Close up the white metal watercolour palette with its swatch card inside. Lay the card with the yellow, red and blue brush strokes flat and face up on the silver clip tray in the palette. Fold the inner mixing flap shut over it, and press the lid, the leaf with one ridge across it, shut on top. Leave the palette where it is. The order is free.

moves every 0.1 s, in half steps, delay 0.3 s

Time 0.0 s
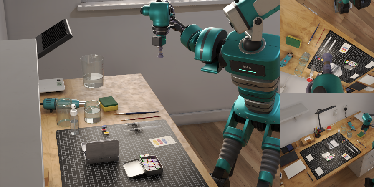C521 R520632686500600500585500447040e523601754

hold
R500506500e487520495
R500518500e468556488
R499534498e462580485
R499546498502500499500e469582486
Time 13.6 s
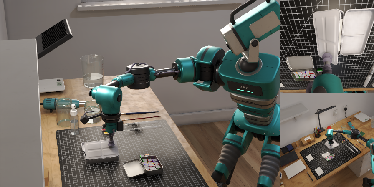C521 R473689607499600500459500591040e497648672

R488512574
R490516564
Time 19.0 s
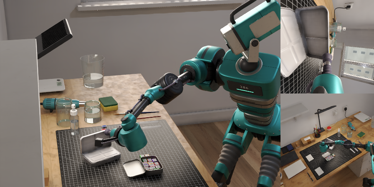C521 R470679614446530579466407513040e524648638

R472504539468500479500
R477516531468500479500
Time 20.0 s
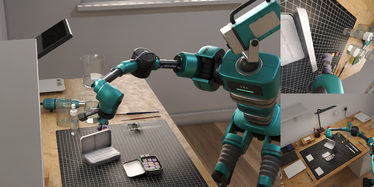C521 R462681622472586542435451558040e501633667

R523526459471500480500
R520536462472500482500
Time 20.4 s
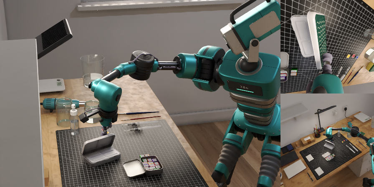C521 R468684613487597520429476567040e500636668

R510532480483500488500
R506526489490500493500
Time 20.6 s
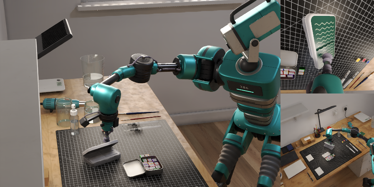C521 R470688609493599510428488569040e499639669

R502524495
R502520499
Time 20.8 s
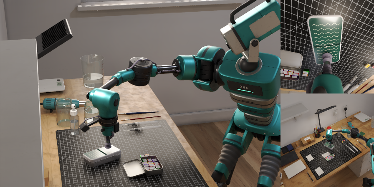C521 R471692606498600503428497569040e499642669

R500516500
R500510500
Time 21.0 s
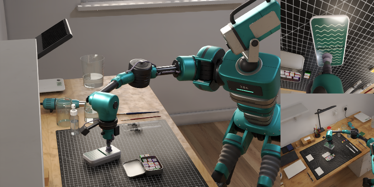C521 R471694605500600501428500569040e499644669

R500506500
hold
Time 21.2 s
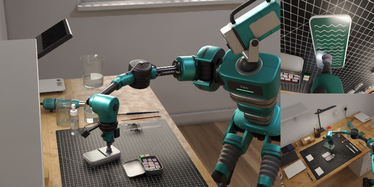C521 R472696605500600500428500569040e498645669

hold
R500504500500500500460
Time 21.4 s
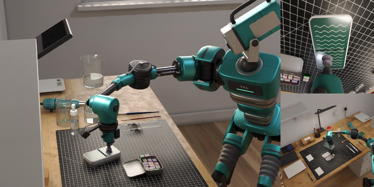C521 R472697605500600500428500569040e498646669

hold
hold
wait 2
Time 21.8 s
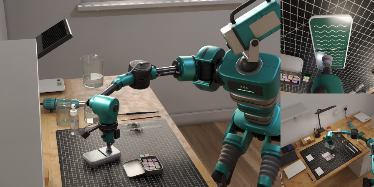C521 R472697605500600500428500569040e498646669

hold
hold
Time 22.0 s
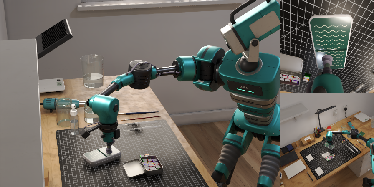C521 R472697605500600500428500569000e498646669

R498502501502506499500
R498500501502514499500
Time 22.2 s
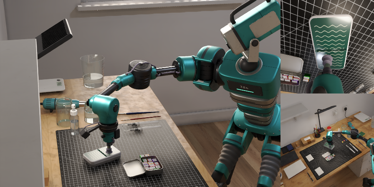C521 R472697605500600500428500569000e498646669

R498500501500524500500
R497500499501530502500
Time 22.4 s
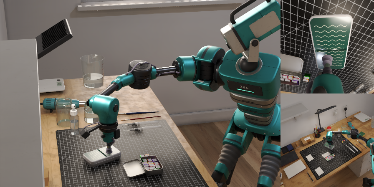C521 R472697605500600500428501570000e498646669

R497500499501534502500
R499500498500532500500e501494497
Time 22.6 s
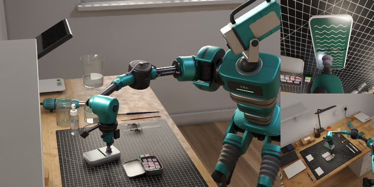C521 R471697605501600500433500574000e499646669

R497500499500526500500
R497500499500520500500
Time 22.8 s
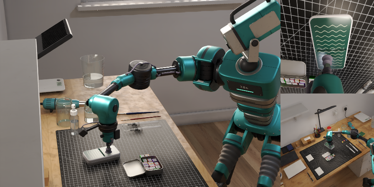C521 R471697605500600500443500582000e499646669

hold
hold
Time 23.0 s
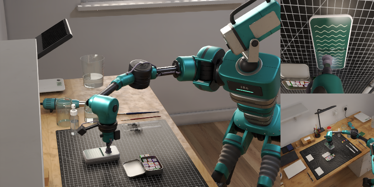C521 R471697605500600500453500588000e499645669

R500502500502500499530
hold
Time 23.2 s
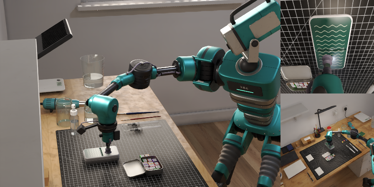C521 R471697605500600500459500591000e499645669

R500502500500500500500
hold
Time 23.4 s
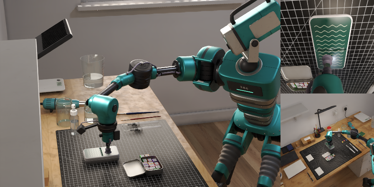C521 R471697605500600500459500591000e499645669

R500502500
R500500500
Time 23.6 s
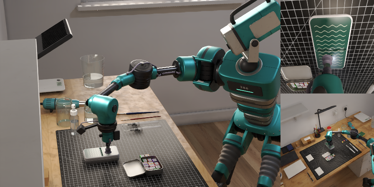C521 R471697605500600500459500591040e499645668

R500496500
R500484500
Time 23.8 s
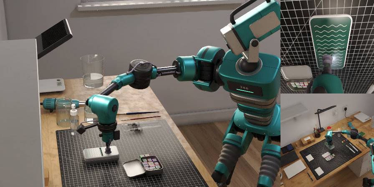C521 R471697605500600500459500591040e499645668

R500470500
R507450501
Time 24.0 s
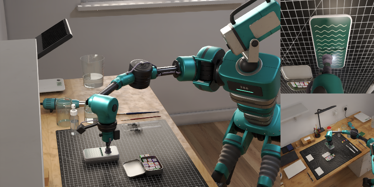C521 R471696605500600500459500591040e499645668

R514436502
R523436502
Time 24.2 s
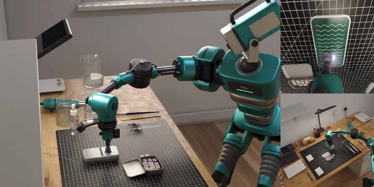C521 R471694605500600500459500591040e499644668

R530444504
R526458503
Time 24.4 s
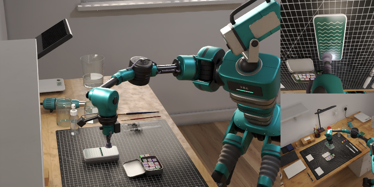C521 R472688605500600500459500591040e499642669

R516474501
hold
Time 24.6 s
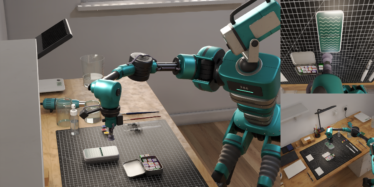C521 R475681605500600500459500591040e499638670

R502498499
hold
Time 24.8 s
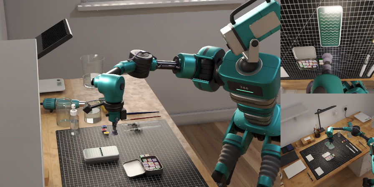C521 R477678605500600500459500591040e499636672

R500500500
hold
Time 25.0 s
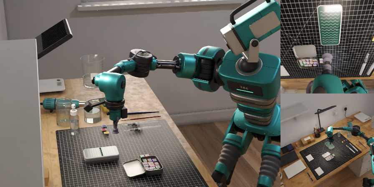C521 R478676606500600500459500591040e499635672

hold
hold
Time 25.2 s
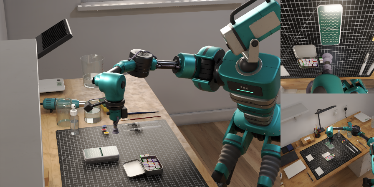C521 R478676605500600500459500591040e499635672

hold
hold
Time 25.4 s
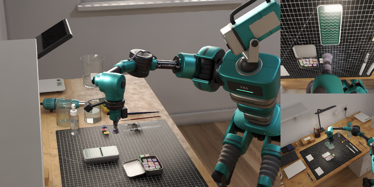C521 R478676605500600500459500591040e499635672

hold
hold
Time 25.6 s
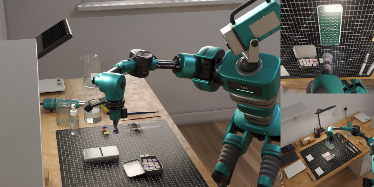C521 R478676605500600500459500591040e499635672

done
